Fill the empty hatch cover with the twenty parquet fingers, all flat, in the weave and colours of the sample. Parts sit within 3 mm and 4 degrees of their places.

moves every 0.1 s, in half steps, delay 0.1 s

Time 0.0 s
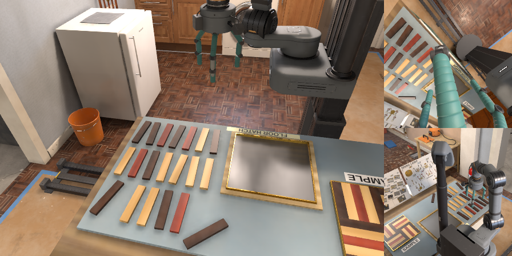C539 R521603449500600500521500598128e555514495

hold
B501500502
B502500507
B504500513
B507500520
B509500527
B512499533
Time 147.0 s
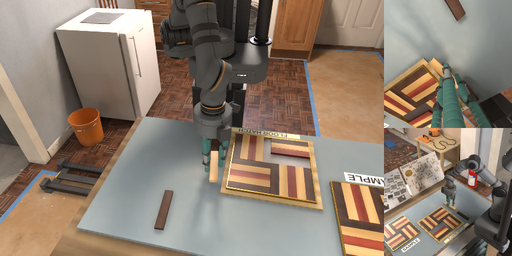C539 R517649392500600500400500504035e503535434

R602494514502434501500
R604498515500436500500
R604500515500436500500
R602500514501434498500
R601500516501436498500
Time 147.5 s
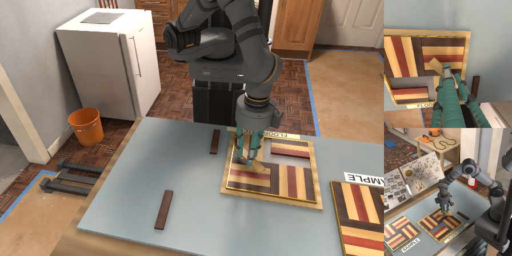C539 R546648397499600500417499444035e520534434

R604502515501436498500
R604504515500436500500e561520503
R596508515500436500500e562520501
R573510511499446497500
R549512507499460497500
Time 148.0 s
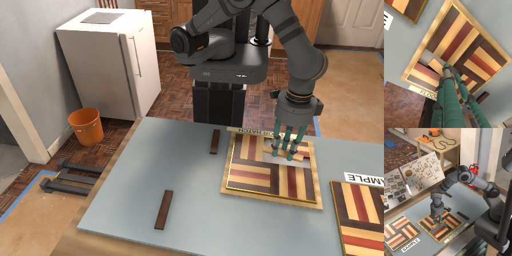C539 R573649402499600500465500406035e538538433

R522508503501480498500
R504502501
hold
hold
R500500500
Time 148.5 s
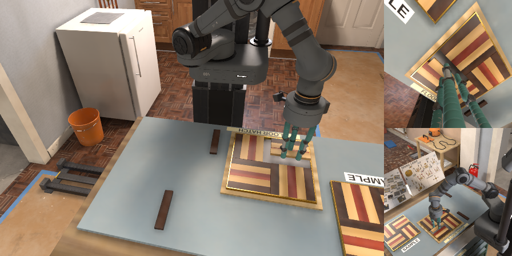C539 R577650402500600500477500403035e542540433

R500502500
R500512500
R502520501
R502518501
R502512501498498499500
R507506505
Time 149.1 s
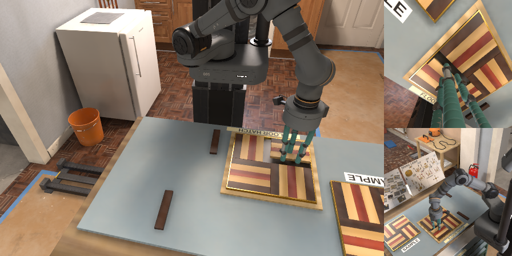C539 R577654402500600500477500403035e543542432

R512502508
hold
hold
R503502502
R502502501500500500511
hold
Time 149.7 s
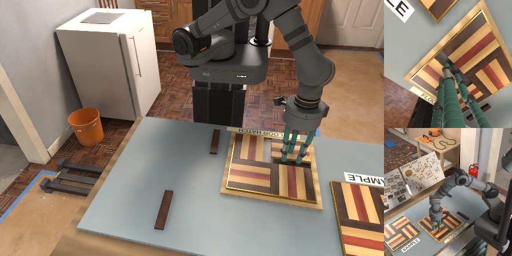C539 R578654403500600499478499403035e544542432

hold
R500500500
R498498499500500500503
R497484498
R491472496500502500500
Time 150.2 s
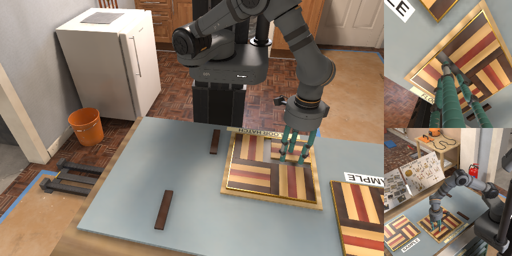C539 R579654403500600499478499403050e544542432

R470472487502512501500
R445480477502524501500
R417486465500536500500
R396490457500544500500
R385494455500546500500
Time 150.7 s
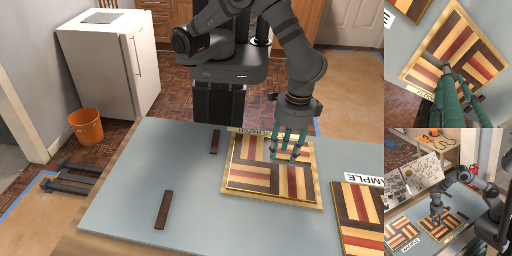C539 R567648398500600500461499408050e535538432

R385498452500548500500
R388500452500548500500
R388500452500548500500
R388500452499546502500e435516482
R385500452499548502500
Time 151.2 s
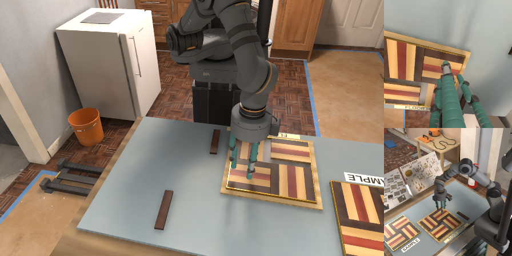C539 R536647385501600500425501434050e516537427

R386500453499548502500
R389500453499546502500
R390500451499546502500
R386500451499548502500
R385502452499548502500
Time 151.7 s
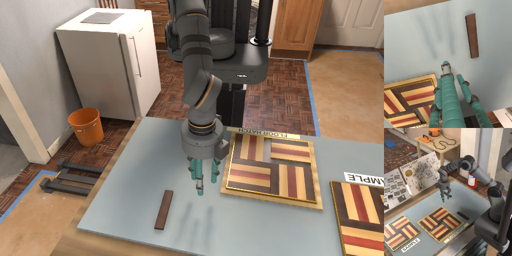C539 R505647371500600500403500474050e498542421

R392506455497546501500
R417510465497538501500
R447510478499528502500
R476506489499514502500
R493502495499504502500
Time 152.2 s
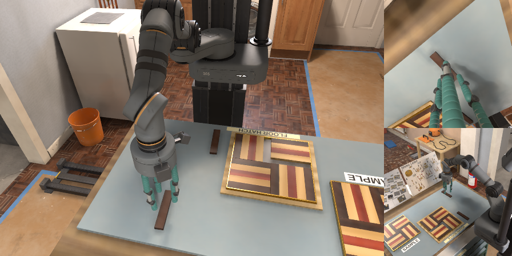C539 R479649361501600500401501513050e485550414

R501500498
hold
R503502499
R501516498
R501530496
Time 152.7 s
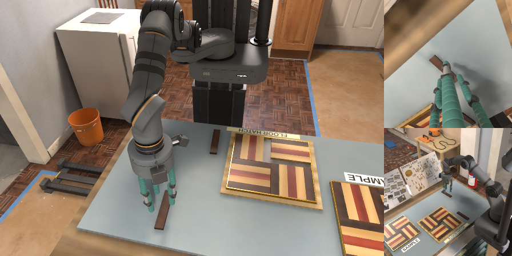C539 R479649360500600500401500515050e485551413

R501532496
R501524498
R500512500
R500506500
R500502500
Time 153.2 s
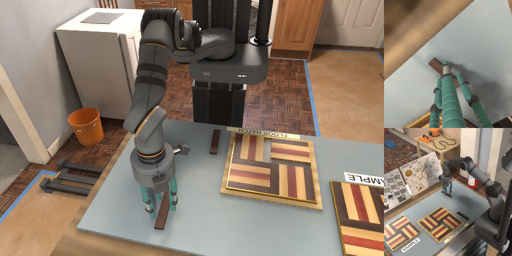C539 R479656359500600500401500515050e485555411

hold
hold
R500500500500502500476
R500500500
hold
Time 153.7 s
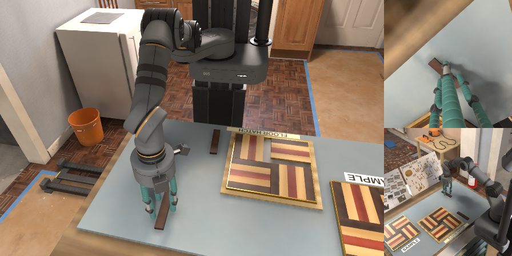C539 R479656359500600500401500516048e485555411

hold
hold
hold
hold
hold
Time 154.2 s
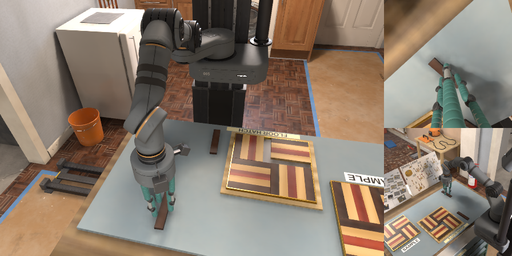C539 R479656359500600500401500516036e485555411

hold
hold
R503482502
R509466504500498500500
R528462512501488503500
R551468521501476503500
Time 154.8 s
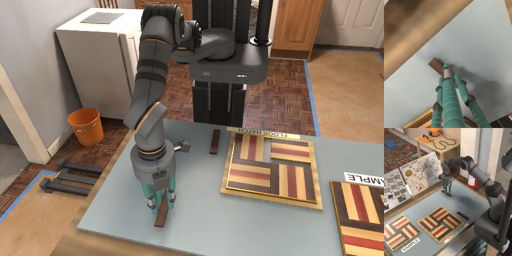C539 R480653360500600500401500515035e485552413

R579476530501464503500e542468527
R602484539502456504500
R610492542501454506500
R611498543501452506500
R611500543499452504500
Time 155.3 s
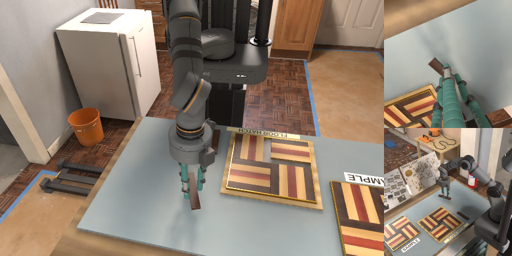C539 R502647368496600498402495481035e499543420

R610500542501454503500
R610500542501454503500
R610502542498452503500
R610500542498452503500
R610500542498452503500
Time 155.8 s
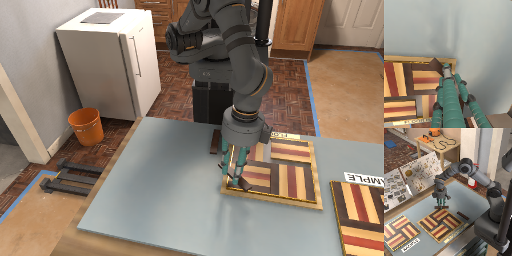C539 R533647380493600494421490439035e517537427

R611500540498452503500
R611500540498452503500e563502524
R610504542497454501500e558506525
R605508541497456501500e557510522
R582510529497462501500
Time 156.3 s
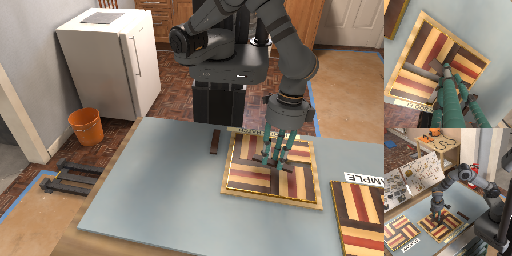C539 R564647392493599488457486411035e535537434

R552514519497470501500
R524508507498484499500
R506502502
hold
hold
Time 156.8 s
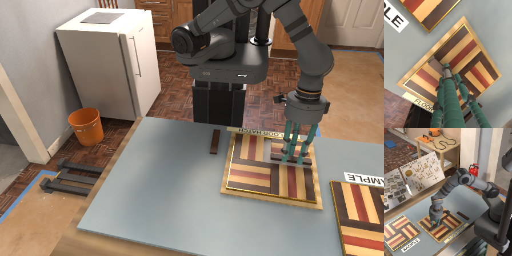C539 R577650397496599484478484404035e543539436

R500508500
R499518502
R500518500
R502512501
R503506502
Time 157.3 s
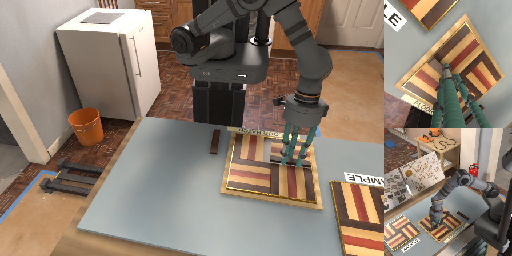C539 R576652397496599484478484404035e544541436

R505502503
R507500505
R507500505
R507500505
R505500503501500498500
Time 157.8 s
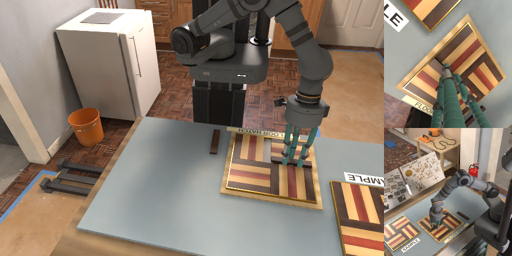C539 R578653398496599484478484404035e545541436

hold
hold
R503502502509500497500
R503506499518500495500
R501506498518500495500
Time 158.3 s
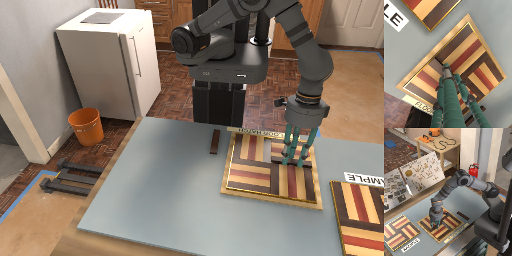C539 R578653398496599487478486403035e545541435

R501506498515500496500
R501504498511500495500
R501502498507500497500
hold
hold
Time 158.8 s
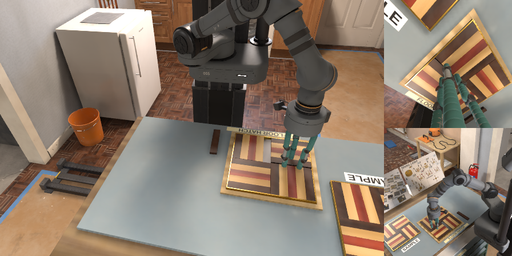C539 R577654397500600499478499403035e544543429

R502502501500500500511
hold
hold
hold
R498498499500500500503
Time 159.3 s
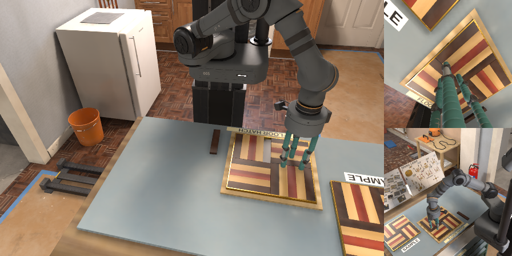C539 R578655397500600500478500403047e544543428

R496484499
R491472503500502500500
R475472512500516500500
R458480522500532500500
R436486533500548500500
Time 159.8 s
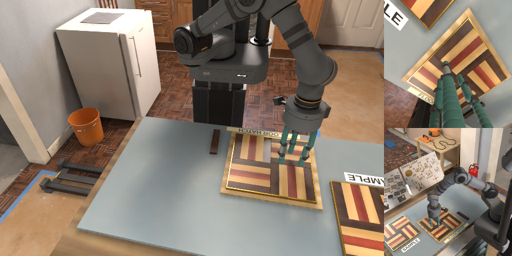C539 R575650398500600500473500404050e541540430

R418490541500558500500
R409494547500564500500
R409498547502564501500
R411500545502564501500
R409500544502564501500
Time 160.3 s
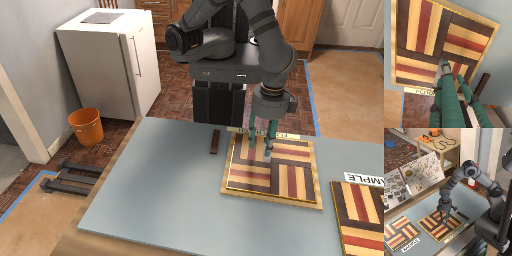C539 R553648409500600499427499432050e526532440

R411500545501564498500
R409500547500564500500e442486542
R409502547502564501500e443490544
R415504543502562501500
R433508534502552501500
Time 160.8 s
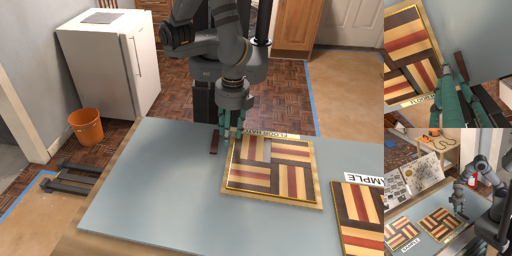C539 R528648421500600499401500487050e509527452

R458512522502538501500
R482508509502520501500
hold
hold
R500500500500500500500
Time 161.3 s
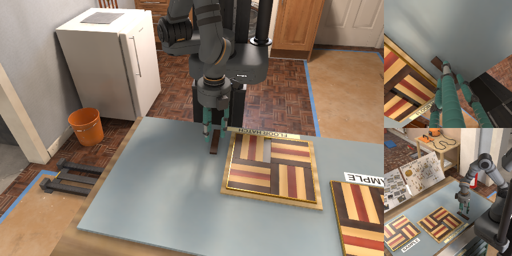C539 R518650427500600500401500517050e503526455

hold
R500502500
R501516503
R500530507
R500530507
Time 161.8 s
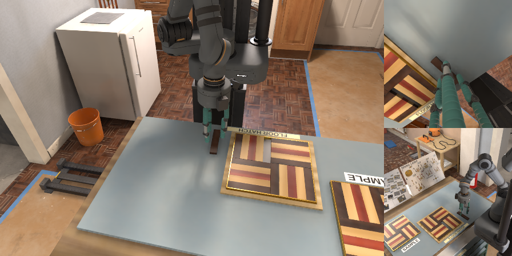C539 R518651427500600500401500517050e504527454

R501522503
R500514500
hold
hold
R500500500500502500476
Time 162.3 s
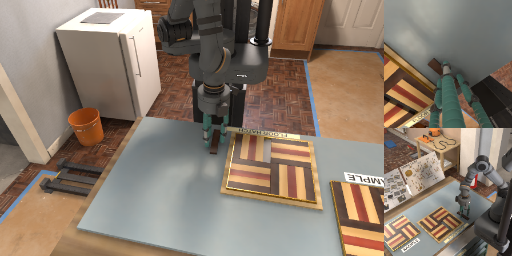C539 R517657428500600500401500517050e505530451

hold
hold
hold
hold
hold
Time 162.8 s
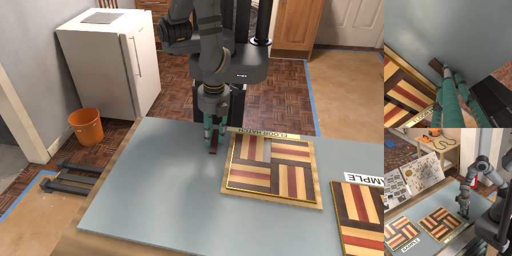C539 R517657428500600500402500518037e505530451

hold
hold
hold
hold
R503482499
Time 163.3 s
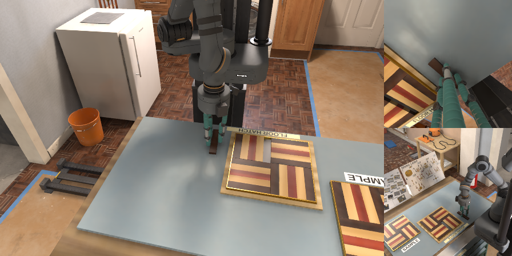C539 R517657428500600500402500518035e506530451

R509466497
R527464492
R547468484500502500500
R570476475
R586484470500502500500
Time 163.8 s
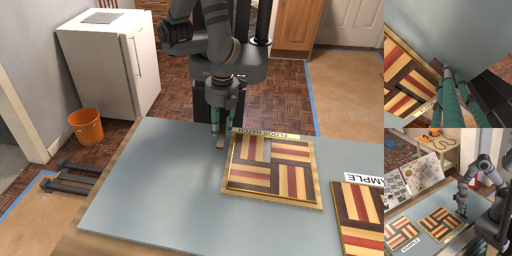C539 R525648425500600500402500519035e507526454

R592492469500504500500
R594498470
R594504470496502495500
R588508471494502491500
R572510477491502482500
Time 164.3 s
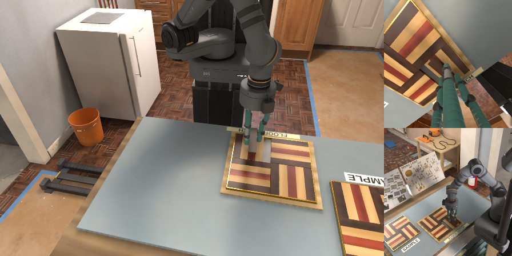C539 R551647417501600499402501521035e521530447

R551512482487502474500
R523508491489502480500
R504500498
hold
hold
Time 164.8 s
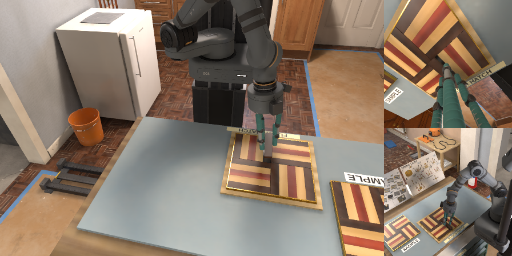C539 R560649414514599492404516522035e523532447

R497512501
R497520501
R499520502
R500514500
R499506502
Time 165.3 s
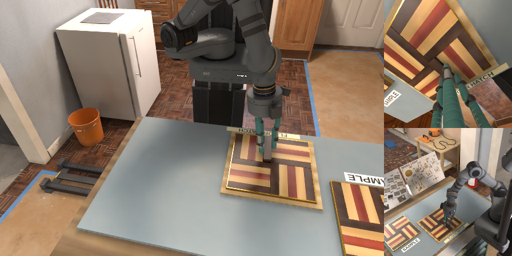C539 R560653414514599492404515522035e524533446

R498502503
R497500508
R496500509e494502513
R495500507
hold
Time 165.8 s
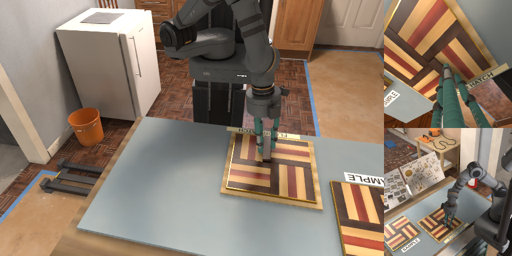C539 R560653415514599491404516522035e523534447

hold
R499504504506498509500
R501506503510500517500
R502508501512500518500
R502506501509500516500
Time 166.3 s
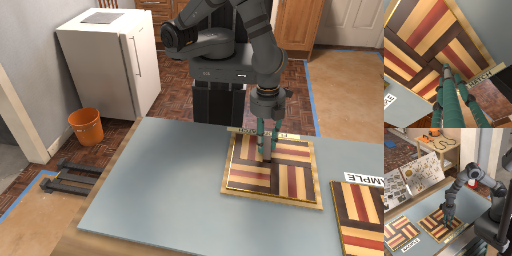C539 R560654415507600496403508522035e526535445

R499504502505500511500
R500504500503500507500
hold
hold
hold
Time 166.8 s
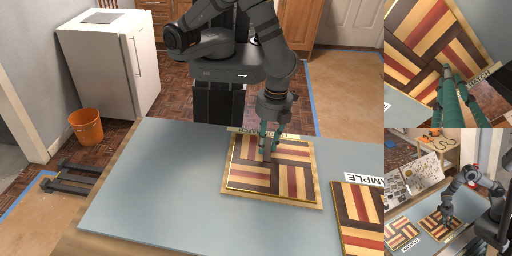C539 R560655415500600500403500523035e531537442

R499500502500500500511
hold
hold
hold
R501496498
R501480498
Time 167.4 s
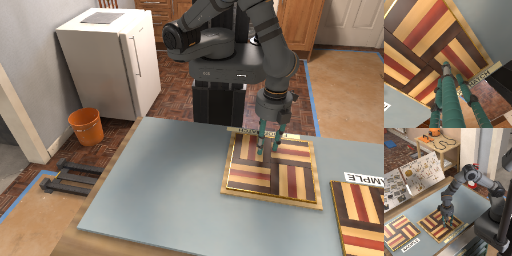C539 R560655415500600500403500523047e531537442

R500460500500500500540
R499436502500500500540
R500418500502500501540
R501406498502500501540
R501404498500500500540
